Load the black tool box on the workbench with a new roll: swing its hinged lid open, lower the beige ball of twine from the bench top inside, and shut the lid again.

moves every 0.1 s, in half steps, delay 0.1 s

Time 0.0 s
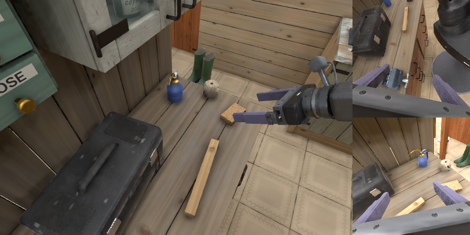C549 R548602347442562553571506570110e579532232 L506603184497578562578541452110e590534130

hold
Re486498502
Re465496506
Re453496509
Re452498511
R503498500e450500512
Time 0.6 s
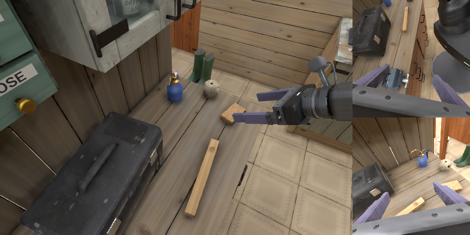C549 R548602347443562553571506570110e569531234 L506603184497578562578541452110e590534130

Re449502514
R497502498498500503460e462502514
R477514487488500509460e498498509
R459524478481498515460e520494510
R452526474475498519500
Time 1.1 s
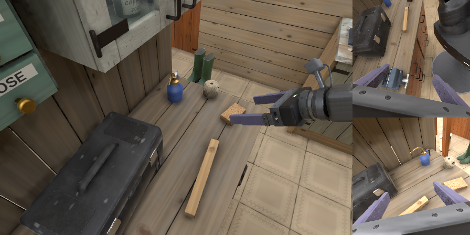C549 R543605345438562548570516569104e564531237 L506603184497578562578541452110e590534130

R452528471471498521460
R453526472473498522460
R455524473473498522460
R457522474473498522460
R458522476473496522460
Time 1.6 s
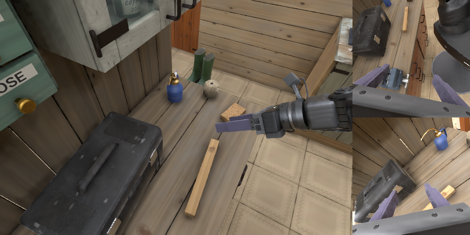C549 R529613337424558529561551561055e568529245 L506603184497578562578541452110e590534130

R458520476471496521460
R460520477471498521460
R460520477473498522460
R460518477473498522500
R461518478474498521500
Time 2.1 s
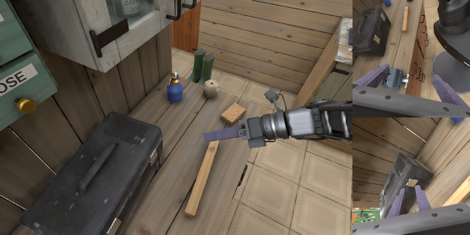C549 R517619330412546512547576545010e570529260 L506603184497578562578541452110e590534130

R461518478474498521500
R460518477473498522500
R460518477473498522500
R460520477471498521500
R461518478475500519500
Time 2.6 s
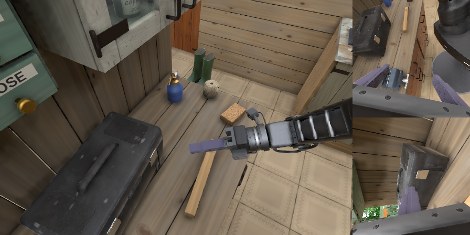C549 R505624324404529501529593522000e568532277 L506603184497578562578541452110e590534130

R474510485485500513500
R487504490491498508500
R492504494494500505500
R492504494495500504500
R492504494495500504500
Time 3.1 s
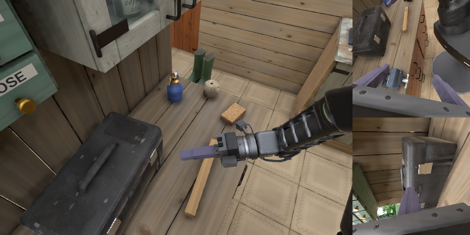C549 R501626322403523498522596515000e567535285 L506603184497578562578541452110e590534130

R492504494494500505500
R490506493495498504500
R490506493495498504500
R490502493492500507500e504508518
R477506487486500512500e515520539
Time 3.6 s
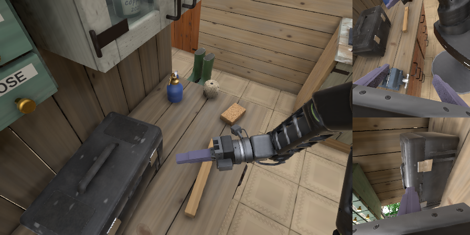C549 R498628320402519496518598510000e566538289 L506603184497578562578541452110e590534130

R460516480478500519500
R453518476478500519500
R465516481488500509500
R481510485496498502500
hold
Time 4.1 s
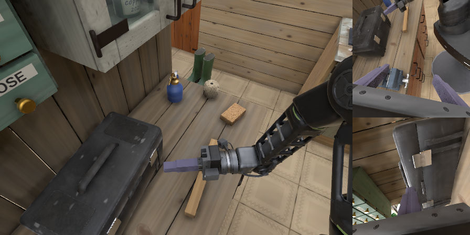C549 R489632316400508494508600496000e569545302 L506603184497578562578541452110e590534130

hold
hold
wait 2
R504498498
hold
R501496498
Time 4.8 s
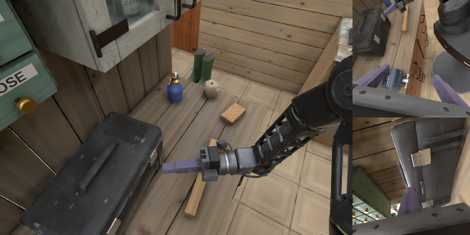C549 R490632316401508494508600496000e569545302 L506603184497578562578541452110e590534130

hold
hold
R496516492502500504500
R492532484504500505500
R488538483502500507500
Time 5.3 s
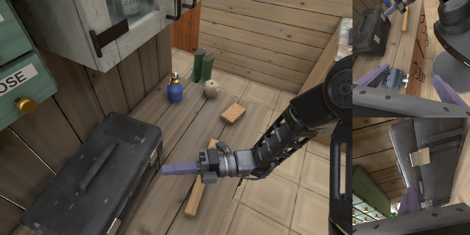C549 R488636314400506494506600498000e570549307 L506603184497578562578541452110e590534130

R485536481502500507500
R482536481502500507500
R478534483502500507500
R473530487504500505500
R466524489504500505500
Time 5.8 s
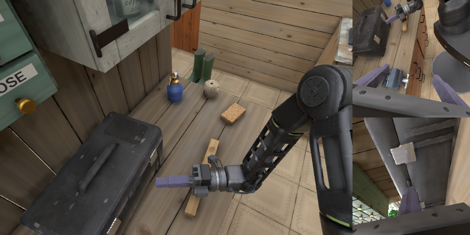C549 R481646310400499494499600501000e570564319 L506603184497578562578541452110e590534130

R459512491502500507500e503546525
R455502496504500508500e510542523
R466498502504500505500e502528514
R476498505502500504512
R488498503
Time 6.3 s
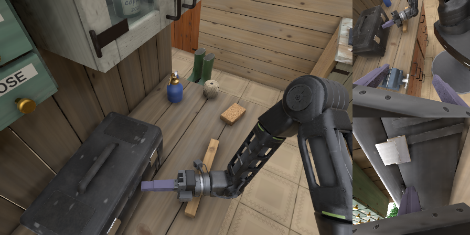C549 R472648310400493493493600503000e570574325 L506603184497578562578541452110e590534130

R496498502
hold
hold
hold
R500494500500500500509
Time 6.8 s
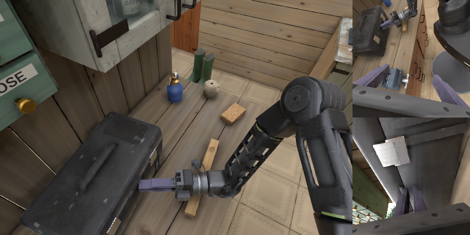C549 R471648310400494494494600503015e570575325 L506603184497578562578541452110e590534130

hold
R500494497502500504508
hold
R501498498500500503507
R501498498500500503500
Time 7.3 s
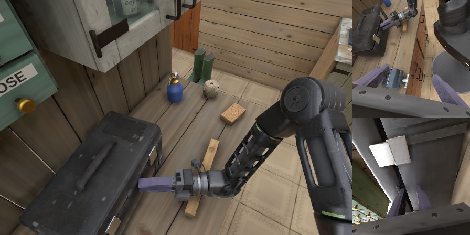C549 R471648310401492494492600503033e570575325 L506603184497578562578541452110e590534130

hold
R501498498500500503500
hold
hold
R515488497495500486540
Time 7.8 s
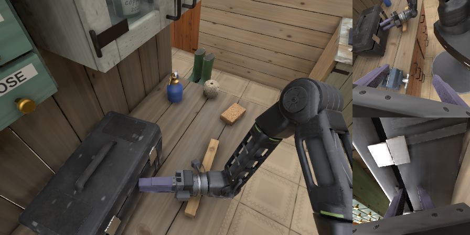C549 R471648310401491494491600503033e570576325 L506603184497578562578541452110e590534130

R529478495489500474500
R531460496489500472500
R522452501489500472500
R504454501487500470500e464390382
R486460502486500472500e461414383
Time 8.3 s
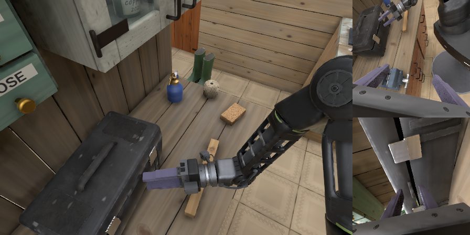C549 R476637310402521493521597491054e566546302 L506603184497578562578541452110e590534130

R472472501489500474500e473444409 L501498498
R465486503491500478500
R469494504495500486500
R478494506
R488488506500502500500
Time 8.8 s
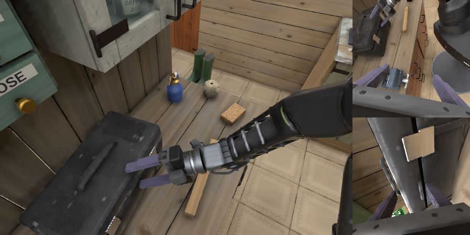C549 R468634311406534491534593486073e562538288 L506603184497578562578541452110e590534130

R492478504499502502487
R496460502502500507500
R496442502506500512473
R493432502507500518500
R486430505509500522475
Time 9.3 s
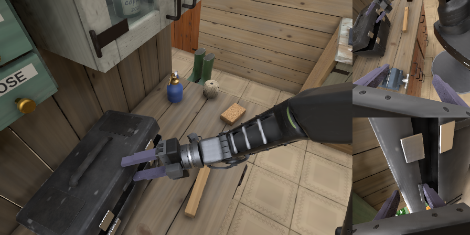C549 R466621312403525493525596489046e562534281 L506603184497578562578541452110e590534130

R481434508510500523500
R474440511509500522483
R466442515509500522500
R459446517509500522491
R454454520508500519500
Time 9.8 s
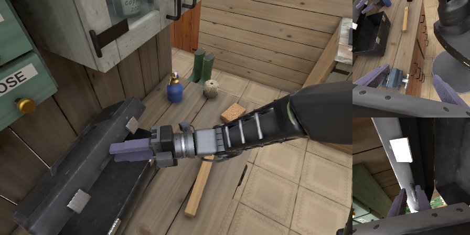C549 R456605316400505494506600498017e561535283 L506603184497578562578541452110e590534130

R450458522508500516495
R451466521503500510500
R455472519500500503496
R459478517
R459482517500502500496
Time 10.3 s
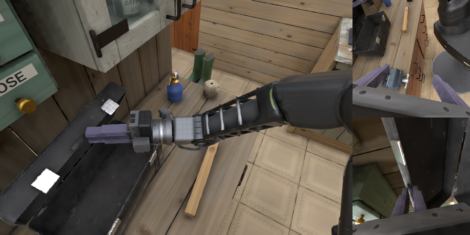C549 R444597321400499494499600501012e560538289 L506603184497578562578541452110e590534130

R454484520
R447482523498500499500
R446486524
R446488524
R446492524e488532539
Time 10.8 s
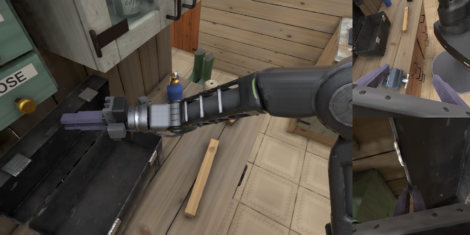C549 R427592328400499494499600500011e557544297 L505603184497578562578541452110e590534130

R450494522
R467496517500502497500
R483498509498502496534
R491498506
R494496501500500500500
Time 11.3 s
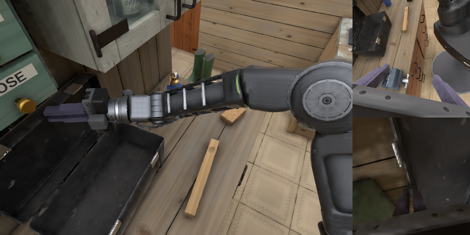C549 R420592332400502494502600499011e554549303 L506603184497578562578541452110e590534130

R498496499
R505496496500500500500
R520498490500500497500
R531496486500500497500
R524498491
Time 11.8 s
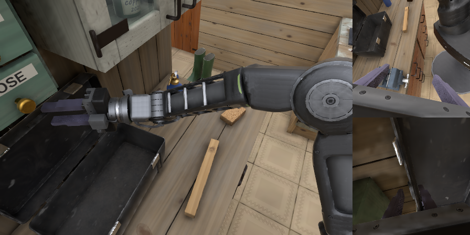C549 R423591330400503494503600499045e556546300 L505603184497578562578541452110e590534130

R511498496
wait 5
R504496498
hold
hold
hold
R529498492
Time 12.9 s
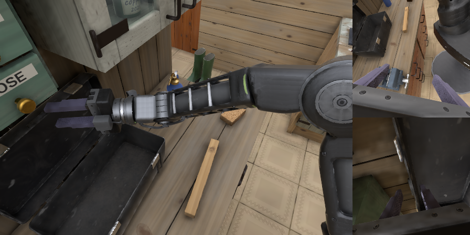C549 R424591330400503494503600499045e556546299 L505603184497578562578541452110e590534130

R557498485
R577496485500500500500
R589496492
R598498504
R601502516
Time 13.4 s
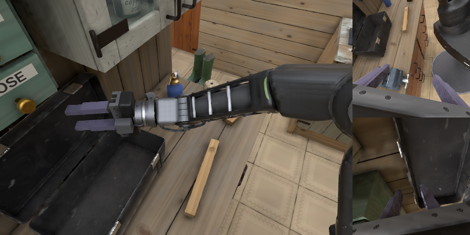C549 R445591328400504495504600499045e561537286 L506603184497578562578540452110e590534130

R598504530502500497500
R594504539503500492500
R589508548507502485500
R589512555510504477540
R585514560512506474540
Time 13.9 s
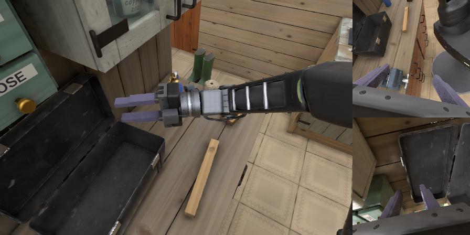C549 R470594340401515498515599503045e563533278 L506603184497578562578541452110e590534130

R582516565512506474540
R579518568513506473540
R577520571515508471540
R574520574513508470537
R573522576514508468500
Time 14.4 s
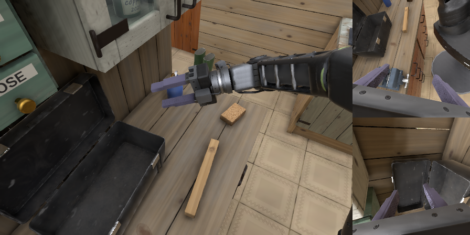C549 R490599357408538507539591513071e564534280 L506603184497578562578541452110e590534130

R570524576516508469500
R567526577516508469500
R567526577514510468500
R565528577514510468500
R562530577516508469500
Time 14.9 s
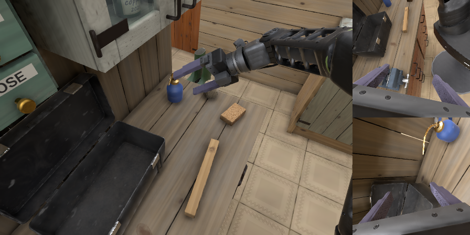C549 R511607381426564522568571521095e566536287 L506603184497578562578541452110e590534130

R559532578516508469500
R559534578514510468500
R558536579514510468500
R556542578517508468500
R553548578516508469500
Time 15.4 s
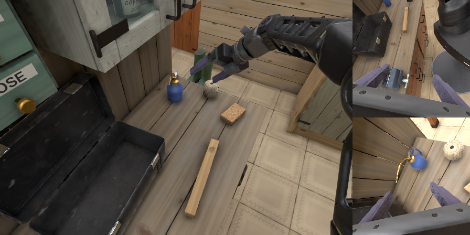C549 R525617402448578535585547523095e567542298 L506603184497578562578541452110e590534130

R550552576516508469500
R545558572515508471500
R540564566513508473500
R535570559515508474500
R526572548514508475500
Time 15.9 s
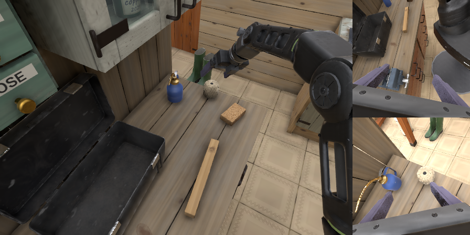C549 R539635424476584550597515521095e565553310 L506603184497578562578541452110e590534130

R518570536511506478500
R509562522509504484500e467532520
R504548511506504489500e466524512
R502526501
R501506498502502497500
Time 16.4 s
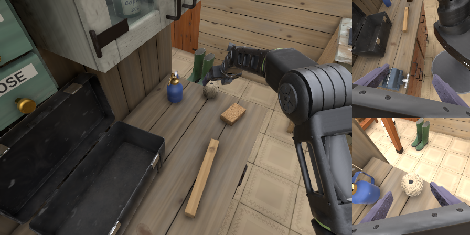C549 R542650431490582556598501518095e558561315 L506603184497578562578541452110e590534130

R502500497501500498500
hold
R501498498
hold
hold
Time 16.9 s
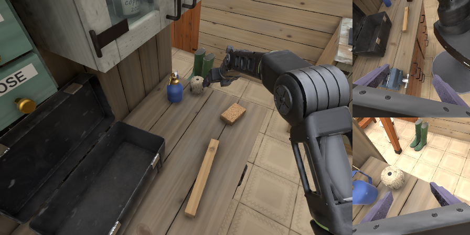C549 R542650431490582556598500518095e558561315 L506603184497578562578541452110e590534130

R497500500502498501496
R482506511508490503500
R466514522512480507500e511520516
R457518527517472508500
R455518529520470507500
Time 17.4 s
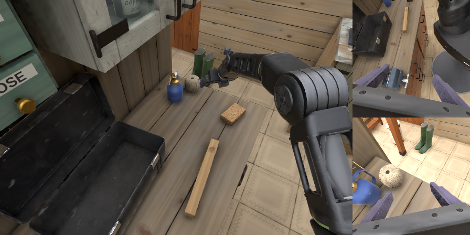C549 R535654435479577560595501531091e561565318 L506603184497578562578541452110e590535130

R460516530518470509500
R460518530518470509500
R459522534520472510500
R458526538518476509500
R466530542511486506500
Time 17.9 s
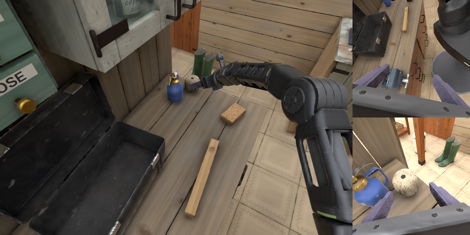C549 R525660443459566564585501553091e572580327 L506603184497578562578541452110e590535130

R470532540
R474528531502498501500
R481520521
R493508510
R497500500
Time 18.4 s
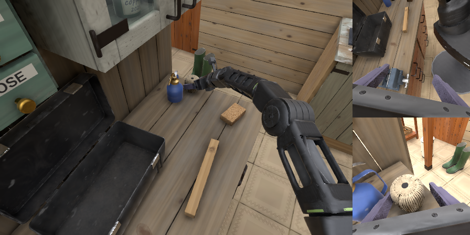C549 R518668452455563564582500557091e566597331 L506603184497578562578541452110e590535130

hold
R501498498500500500460
R501498498500500500460
R501498498500500500460
R501496498500500500460
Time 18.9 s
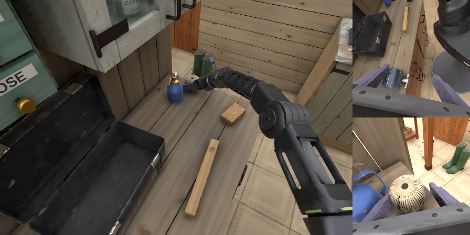C549 R518668452455563564582500557078e566597331 L506603184497578562578541452110e590535130

R501496498500500500460
R500496497500500500490
R500496497500500500490
R501492498502500501490
R501484498
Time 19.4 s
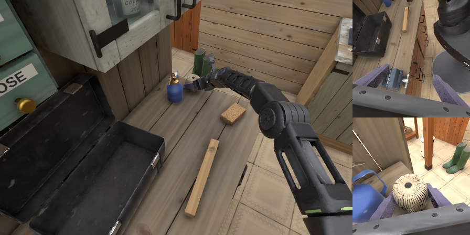C549 R518668452455563563582500557072e566597331 L506603184497578562578541452110e590535130

R505468494
R508452489
R512432484
R512426481
R510450487
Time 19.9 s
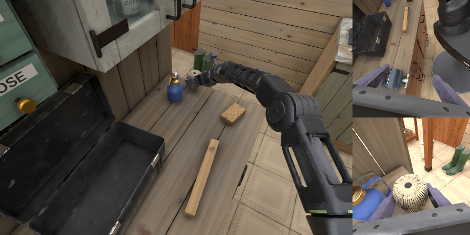C549 R520653449455562564582500557072e569583328 L506603184497578562578541452110e590535130

R504484495498500499500
R501498498
hold
hold
hold
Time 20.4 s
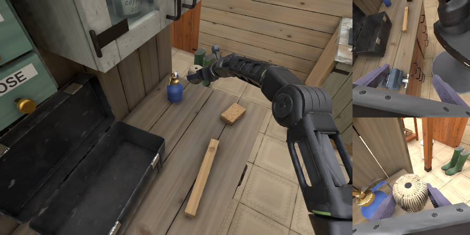C549 R520651449456563564582500557072e568581327 L506603184497578562578541452110e590535130

hold
R498498499
hold
hold
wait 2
Re493500500
